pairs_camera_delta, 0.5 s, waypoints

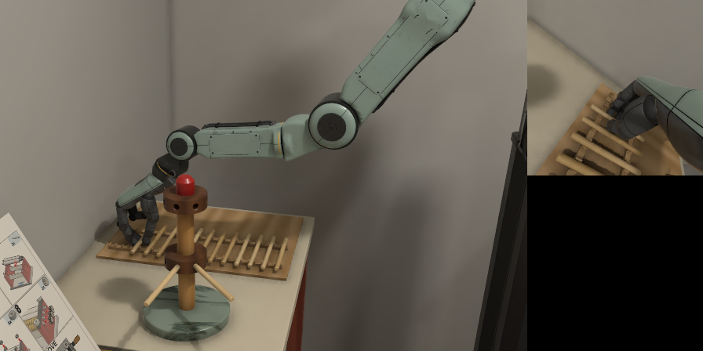R -288 147 1475, 4 94 35, -98 -3 17, 5, tips 19 44 148, 30 68 150, 8 68 149, -13 48 76. Camera 712, 3 -93 -36

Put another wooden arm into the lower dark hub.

position x=+0 y=-19 z=-7 grip=-5 thumb thumb_x=+2 thumb_y=+19 thumb_z=-7 index index_x=-2 index_y=-10 index_z=-4 middle middle_x=+0 middle_y=-9 middle_z=-4 ring ring_x=+0 ring_y=+1 ring_z=-5
